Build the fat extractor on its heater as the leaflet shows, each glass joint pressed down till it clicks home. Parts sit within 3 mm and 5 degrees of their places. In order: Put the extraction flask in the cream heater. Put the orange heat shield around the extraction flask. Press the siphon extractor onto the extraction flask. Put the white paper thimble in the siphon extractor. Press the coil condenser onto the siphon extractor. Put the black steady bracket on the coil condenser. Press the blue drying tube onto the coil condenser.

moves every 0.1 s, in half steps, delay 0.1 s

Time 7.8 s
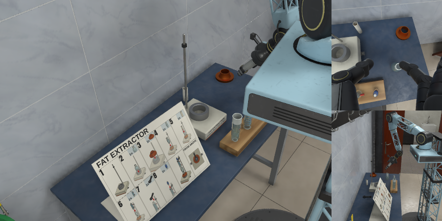C541 R573705550464581547579500561063t500455676i530625657m500542678r470625657e571535533

R554580517504510502500e550590526
R543570517502508501500e534580517
R523558516502506501500e519560512
R506544514
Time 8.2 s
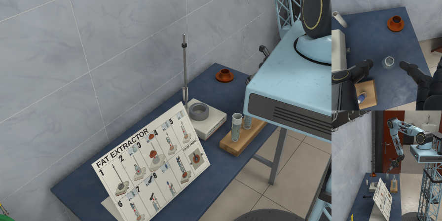C541 R584722554466579550583500556063t500455676i530625657m500542678r470625657e581554539

R497528510
hold
hold
hold
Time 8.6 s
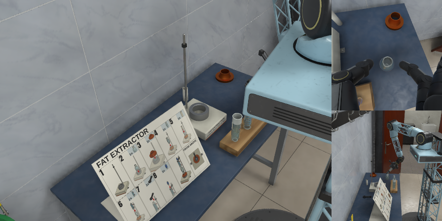C541 R584727555466579551583500555063t500455676i530625657m500542678r470625657e582561540

hold
R497514505t500504500m500497500
R496528512t500507500m500493500
R496536512t500510500m500490500
R498536513t500511500m500489500
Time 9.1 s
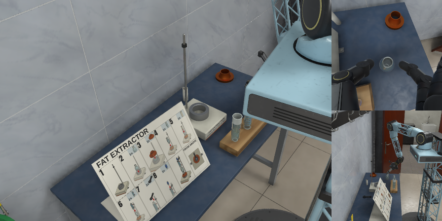C541 R584729556466579551583500555058t500458676i530625657m500539678r470625657e581563540

R498532508t500512500m500488500
R498526504t500512500m500488500
R500514500t500512500m500489500
Rt500504499i500499500m500495499r500499500
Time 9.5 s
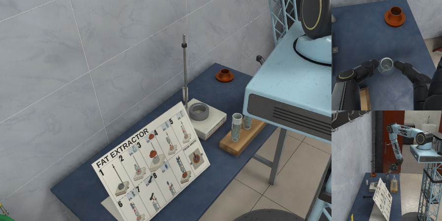C541 R583736558466579551583500555036t500469676i530625657m500528678r470625657e581570540

Rt500511496i500497503m500482493r500497503
R500500500t500521491i500494505m500468484r500494505
R500500500500498500500t500526488i500493506m500461479r500493506
Ri500492507m500462481r500492507
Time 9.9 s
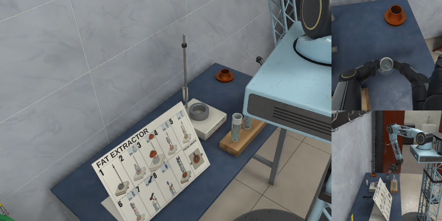C541 R583737558466579551584500555023t500475675i530621661m500522677r470621661e581571541

Rt500526489i500492506m500461480r500492506
Ri500493505r500493505
hold
R500498500
